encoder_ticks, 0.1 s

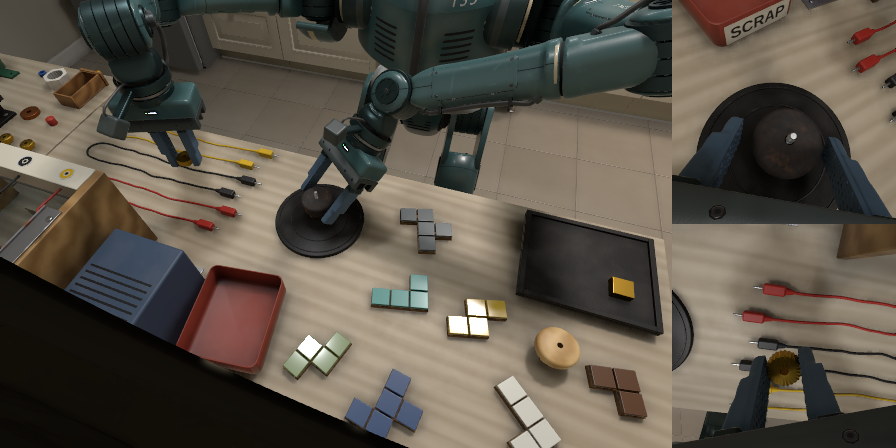R joints 103 53 -83 92 -82 106 -161, 480 -294 131, 1 0 -100, 36 -93 0, 25. L joints 115 15 -112 115 -118 47 -103, 443 -82 58, 50 -45 -74, -66 -75 1, 68. Torso joints 267. Base. Camera 794 107 555, -52 -24 -82, -35 94 -5
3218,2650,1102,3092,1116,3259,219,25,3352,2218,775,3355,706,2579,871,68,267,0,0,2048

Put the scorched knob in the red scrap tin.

3218,2651,1102,3092,1117,3259,219,0,3350,2216,774,3353,701,2579,873,68,268,0,0,2048
